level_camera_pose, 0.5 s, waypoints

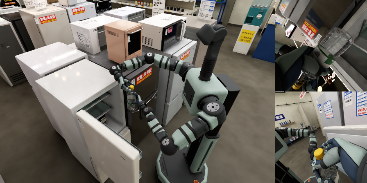R -42 677 868, 89 38 -24, -25 0 -97, 31, tips 13 9 104, 13 70 105, 6 36 62, -9 34 55. L -68 784 877, -94 0 33, -33 0 -94, 47, tips 13 -13 104, 18 -78 107, 3 -67 105, -11 -70 102. Camera 1870, 0 63 77, 100 0 0
R489669467589538476475500403031t500500500i500500500m500500500r500500500 L483696469406500533467500406047t500500500i500500500m500500500r500500500

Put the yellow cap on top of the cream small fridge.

R487666468556572459437504422032 L483696469406500533467500406032t500485498i500506501m500507498r500502500
